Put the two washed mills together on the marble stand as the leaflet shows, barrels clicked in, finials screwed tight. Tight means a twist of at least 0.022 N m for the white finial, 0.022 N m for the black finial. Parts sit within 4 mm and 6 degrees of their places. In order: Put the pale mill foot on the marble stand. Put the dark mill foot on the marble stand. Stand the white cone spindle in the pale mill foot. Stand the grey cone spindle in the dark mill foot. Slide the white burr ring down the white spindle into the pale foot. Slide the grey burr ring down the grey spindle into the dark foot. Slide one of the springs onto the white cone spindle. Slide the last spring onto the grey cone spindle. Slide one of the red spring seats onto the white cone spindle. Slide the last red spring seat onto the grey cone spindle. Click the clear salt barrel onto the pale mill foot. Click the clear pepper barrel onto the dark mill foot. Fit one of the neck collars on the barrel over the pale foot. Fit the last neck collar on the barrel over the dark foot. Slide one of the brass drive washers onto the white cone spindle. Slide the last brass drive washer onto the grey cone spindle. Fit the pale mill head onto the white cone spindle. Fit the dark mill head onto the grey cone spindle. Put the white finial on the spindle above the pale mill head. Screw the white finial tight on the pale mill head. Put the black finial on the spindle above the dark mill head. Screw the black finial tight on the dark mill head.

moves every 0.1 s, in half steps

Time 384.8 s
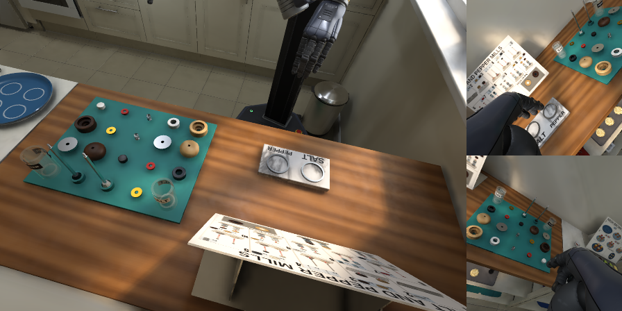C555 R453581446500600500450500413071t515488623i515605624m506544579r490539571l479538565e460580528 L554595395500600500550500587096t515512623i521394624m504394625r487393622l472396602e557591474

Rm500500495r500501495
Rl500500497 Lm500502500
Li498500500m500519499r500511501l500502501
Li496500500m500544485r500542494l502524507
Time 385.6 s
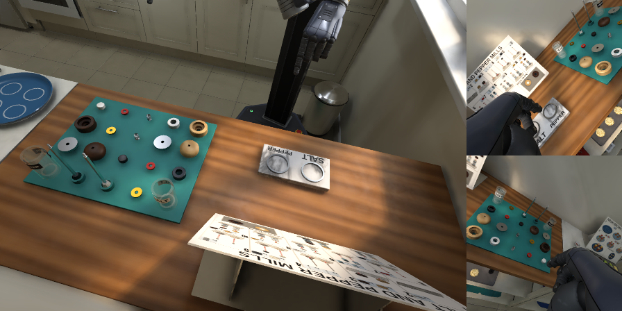C555 R453581446500600500450500413072t515488623i515606624m506544574r490540566l478539559e460580528 L554595395500600500550500587071t515512623i516396624m506456581r490461574l479462576e557591474

Lm500501494l500499485
Lm500500495r500499495
Ll500500497 B503499502
B510496507
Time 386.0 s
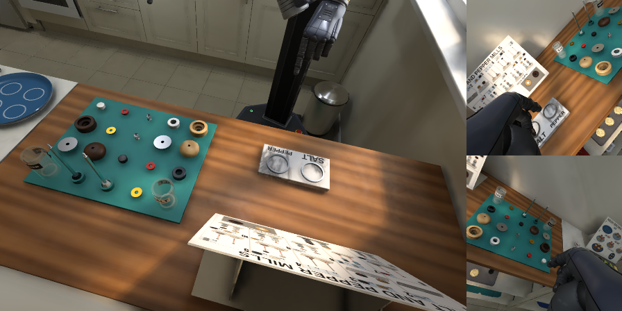C555 R453581446500600500450500413072t515488623i515606624m506544574r490540566l478539559e459580528 L554595395500600500550500587072t515512623i515394624m506456575r490460567l479461560e556591474

B520492514
B530489521
B539486527
B546484531
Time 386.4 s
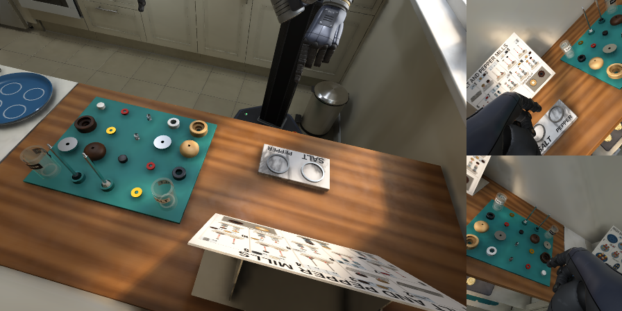C555 R448581430500600500455500411072t515488623i515606624m506544574r490540566l478539559e449580512 L552595385500600500545500589072t515512623i515394624m506456574r490460566l478461559e549591464

B550482534
B552482536
B552482537
B550482535
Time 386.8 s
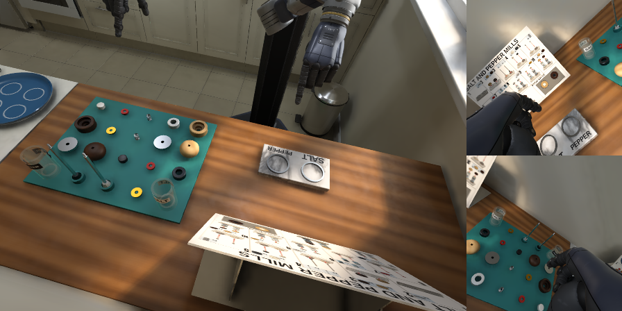C555 R441582399501600500465500406072t515488623i515606624m506544574r490540566l478539559e433580481 L548596366500600500535500594072t515512623i515394624m506456574r490460566l478461559e538591444

B547483533
B542485529
B534488524
B525491517
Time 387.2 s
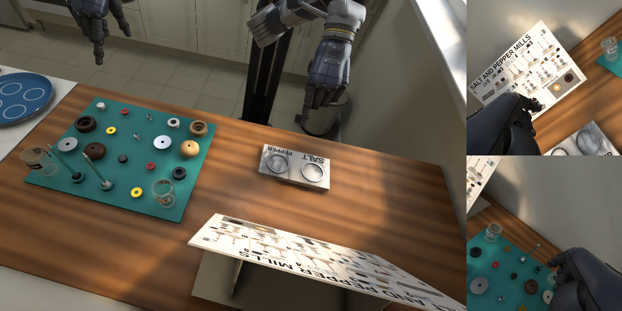C555 R437582374501600500474501403072t515488623i515606624m506544574r490540566l478539559e422580455 L547596350501600501526499597072t515512623i515394624m506456574r490460566l478461559e530591428

B515494511
hold
hold
hold
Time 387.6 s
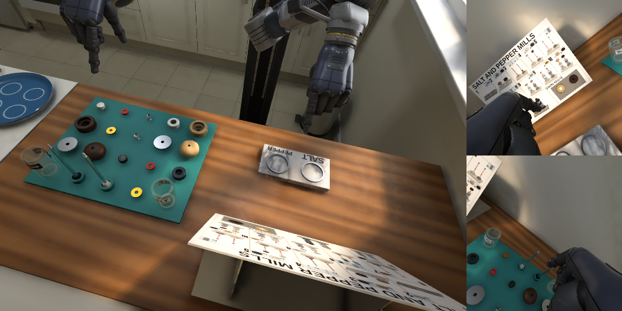C555 R437581369500600500476500403072t515488623i515606624m506544574r490540566l478539559e420580450 L548596347500600500524500597072t515512623i515394624m506456574r490460566l478461559e528591424

hold
hold
hold
hold
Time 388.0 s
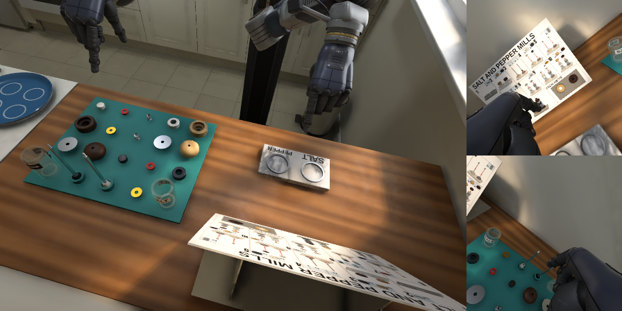C555 R437582369500600500476500403072t515488623i515606624m506544574r490540566l478539559e420580450 L548596347500600500524499597072t515512623i515394624m506456574r490460566l478461559e529591424

L504498504
hold
hold
hold
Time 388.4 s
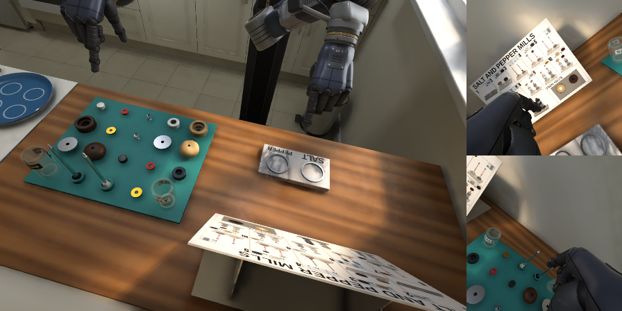C555 R437581369500600500476500403072t515488623i515606624m506544574r490540566l478539559e420580450 L548595348500600500524500597072t515512623i515394624m506456574r490460566l478461559e529591424

L504500498
L506496494498500500500
L508494490496500500500e508506488
L512492484494502498500e516512480
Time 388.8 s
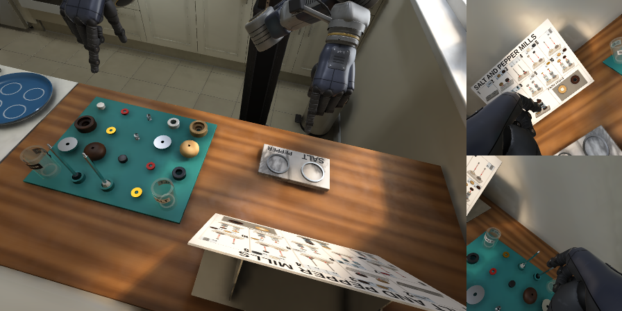C555 R437581369500600500476500403072t515488623i515606624m506544574r490540566l478539559e420580450 L548595346501600499524501597072t515512623i515394624m506456574r490460566l478461559e529592423

L516490478492502498500e520514474
L518488474490502498500e524516472
L522490470490504496500e528518468
L524490466490504494500e534520464
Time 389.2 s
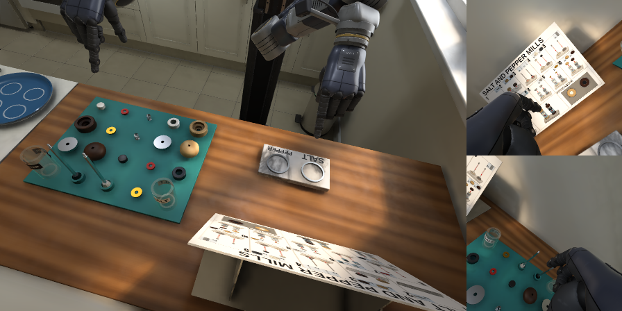C555 R437581369500600500476500403072t515488623i515606624m506544574r490540566l478539559e420580450 L552593340503600492527506596072t515512623i515394624m506456574r490460566l478461559e534595417

L528490466490504494500e542522462
L530494466490506494500e548524462
L534500466490508494500e554526464
L536506466492508492500e560528466
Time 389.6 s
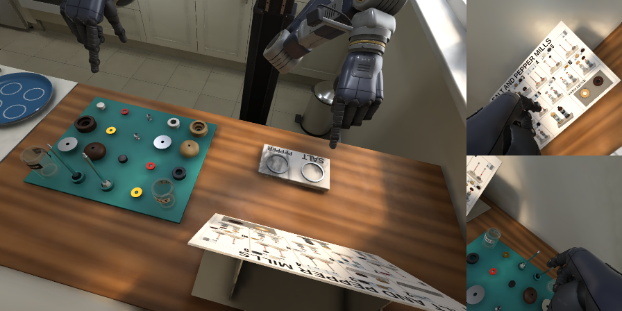C555 R437581369500600500476500403072t515488623i515606624m506544574r490540566l478539559e420580450 L558592332508599485531511594072t515512623i515394624m506456574r490460566l478461559e545600409

L538512468496508490500e566528468
L540522472498510490500e570528473
L542530478500510492500e574530481
L546540482504510496500e578530487
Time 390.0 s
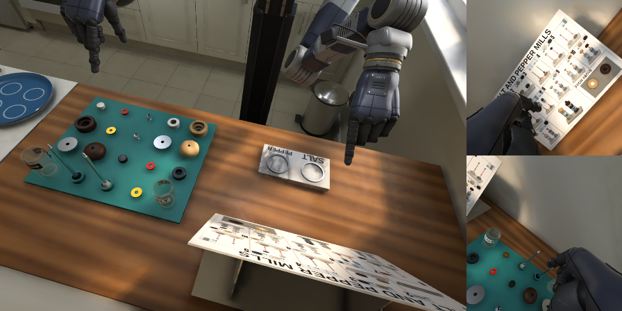C555 R437581369500600500476500403072t515488623i515606624m506544574r490540566l478539559e420580450 L567596325514598483539510592072t515512623i515394624m506456574r490460566l478461559e560607403

L550548488508508498500e580528493
L554554496510506502500e578526499
L556558502512502508500e576524507
L558560508514500512500e574522515
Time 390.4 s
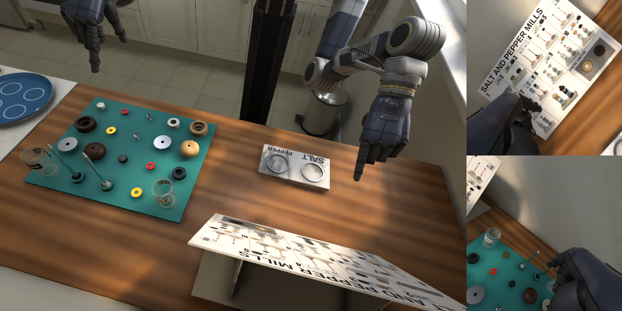C555 R437581369500600500476500403072t515488623i515606624m506544574r490540566l478539559e420580450 L578608324512599490543504590072t515512623i515394624m506456574r490460566l478461559e577613403

L560560516516496516500e572520521
L562556522516492522500e566518524
L562552526514488528500e560516528
L560546530514486532500e554516532
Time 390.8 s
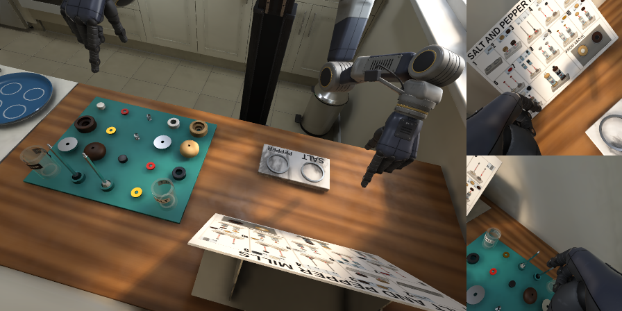C555 R437581369500600500476500403072t515488623i515606624m506544574r490540566l478539559e420580450 L590621328496600502538499593072t515512623i515394624m506456574r490460566l478461559e591617409

L556542534514484534500e548514536
L550538538512484534500e542512540
L544532540510482534500e536512542
L540528540510482536500e530512542
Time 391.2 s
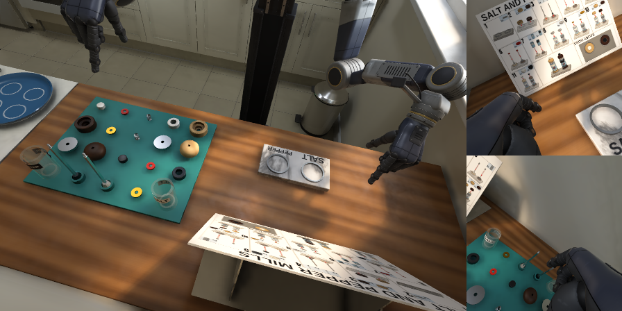C555 R437581369500600500476500403072t515488623i515606624m506544574r490540566l478539559e420580450 L599628335473596509528499596072t515512623i515394624m506456574r490460566l478461559e601620418

L536522540510482536500e524510540
L532516540508482536500e518508540
L528512536506482536500e512508538
L526510534504482534500e506506536
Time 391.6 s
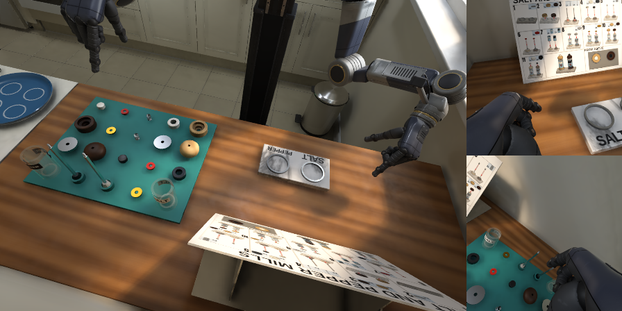C555 R437581369500600500476500403072t515488623i515606624m506544574r490540566l478539559e420580450 L606633345444582508512499599072t515512623i515394624m506456574r490460566l478461559e604622427

L522506532502484532500e504506534
L520502528502484532500e502504530
L518498526500486530500e500504526
L516496522500486526500e498504522
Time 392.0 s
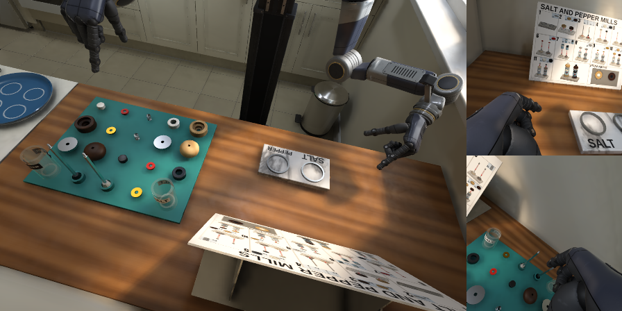C555 R437581369500600500476500403072t515488623i515606624m506544574r490540566l478539559e420580450 L609633350427569502502499600072t515512623i515394624m506456574r490460566l478461559e605623434

L514496520500488522500e496504520
L512496518498490520500e496502516
L512496514498492516500e496502514
L508496512500492514500e496502510
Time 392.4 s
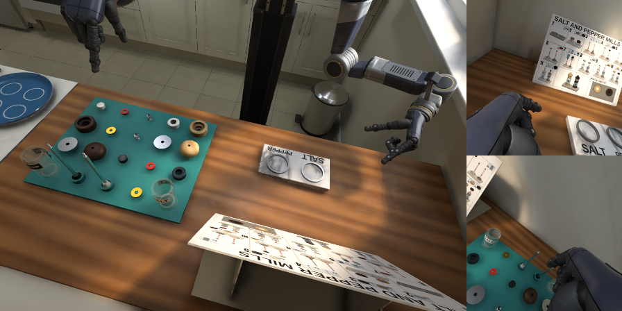C555 R437581369500600500476500403072t515488623i515606624m506544574r490540566l478539559e420580450 L612632354417555493492500600072t515512623i515394624m506456574r490460566l478461559e603624438

L506496510500494510500e498502506
L504496506498498506500
hold
hold
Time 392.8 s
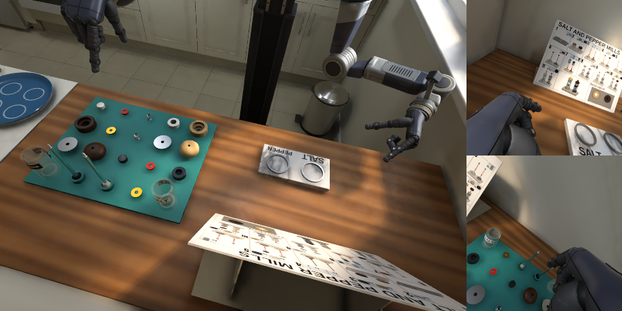C555 R437581369500600500476500403072t515488623i515606624m506544574r490540566l478539559e420580450 L612631355414550491490500599072t515512623i515394624m506456574r490460566l478461559e603624439

hold
hold
hold
L502498504
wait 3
R502502502
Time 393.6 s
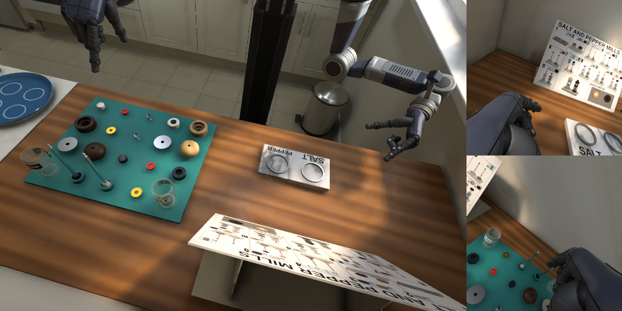C555 R437581369500600500476500403072t515488623i515606624m506544574r490540566l478539559e420580450 L613631355414550491490500599072t515512623i515394624m506456574r490460566l478461559e603624439

R506514502500506498500
R514534504500514496500
R524558506500524496500e514534510
R538574510498530494500e520544516
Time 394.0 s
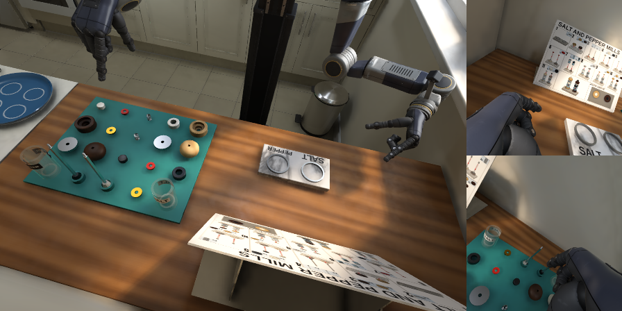C555 R440589369503600500466501406072t515488623i515606624m506544574r490540566l478539559e422585451 L612631355414550491490500599072t515512623i515394624m506456574r490460566l478461559e603624439

R554580512494534490500e530556518
R570580517488536486500e538562520
R582570519484536482500e542562522
R590554521480534478500e546560522
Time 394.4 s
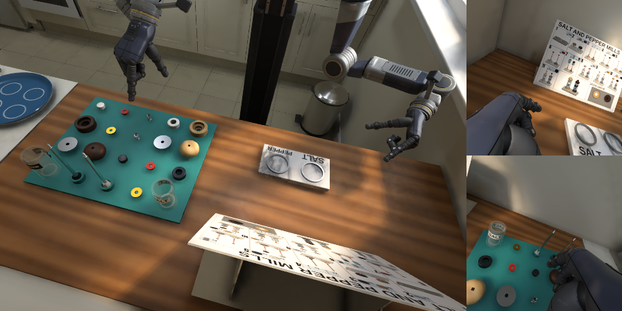C555 R455606372512599490442499418072t515488623i515606624m506544574r490540566l478539559e430598456 L613631355414550491490500599072t515512623i515394624m506456574r490460566l478461559e603624439

R594536521476530476500e548554520
R590520521476524474500e544548518
R576506519478520476500e538538514
R558498514484514480500e530526510
